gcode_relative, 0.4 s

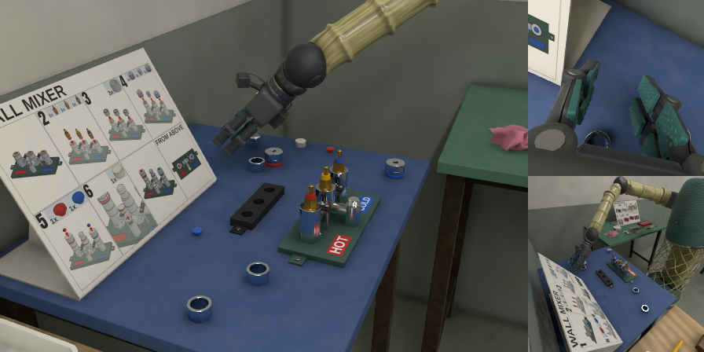R 1046 6 918, 65 25 -72, 36 -93 0, 49. Camera 334 876 1390, 52 -73 -45, -82 -58 -1

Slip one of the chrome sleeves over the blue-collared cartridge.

G91 G1 X-16.8 Y-1.7 Z0.1 A-0.1 B0.5 C14.8 S48.9
